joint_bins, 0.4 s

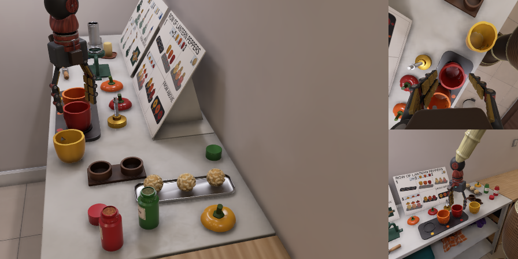R joints -41 12 32 105 0 30 101, 396 324 103, 0 0 -100, -86 -52 0, 85. Torso joints 297. Camera 478 -724 630, 22 83 -52, 97 -23 4

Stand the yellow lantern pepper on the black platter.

146 105 130 151 128 125 121 182 128
